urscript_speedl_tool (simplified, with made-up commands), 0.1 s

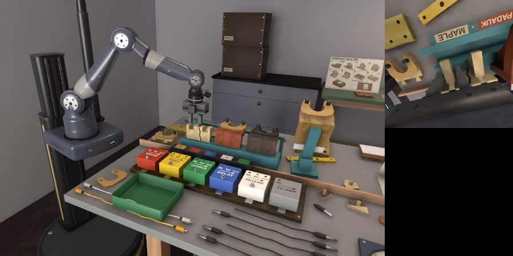R 20 465 1139, -1 100 1, 90 1 -43, 34. Base. Camera 578, 1 38 92, 100 -1 0

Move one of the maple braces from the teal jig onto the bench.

speedl(in_tool([-0.002, 0.002, 0.025, 0.00, 0.00, 0.00]), a=5)
rq_move(177)
set_base([0.000, 0.000, 0.00])
